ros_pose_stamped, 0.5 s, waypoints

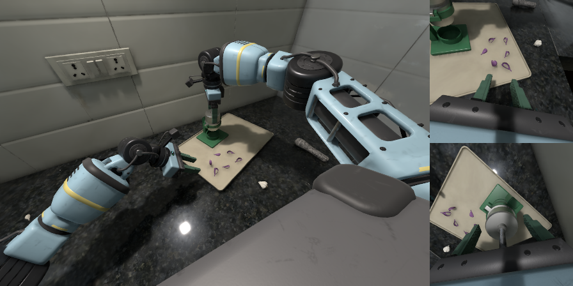R 660 -276 150, 1 0 -100, 96 -28 1, 92. L 490 -118 77, -7 -73 -68, -100 10 -1, 40. Base. Head -27 45. Camera 168 -37 513, 63 -32 -71, -46 -89 0
right_pose: {position: {x: 0.6602, y: -0.2765, z: 0.1498}, orientation: {x: 0.801, y: 0.599, z: 0.004, w: 0.004}}
right_gripper: {position: 0.0921}
left_pose: {position: {x: 0.4898, y: -0.1185, z: 0.0769}, orientation: {x: 0.616, y: -0.680, z: 0.270, w: 0.292}}
left_gripper: {position: 0.0401}
base: {forward: 0.0000, left: 0.0000, turn_left: 0.000}
head: {pan: -0.473, tilt: 0.785}

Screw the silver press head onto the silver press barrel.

right_pose: {position: {x: 0.6600, y: -0.2761, z: 0.1494}, orientation: {x: 0.450, y: 0.893, z: 0.003, w: 0.004}}
left_pose: {position: {x: 0.4896, y: -0.1186, z: 0.0768}, orientation: {x: 0.616, y: -0.680, z: 0.270, w: 0.292}}
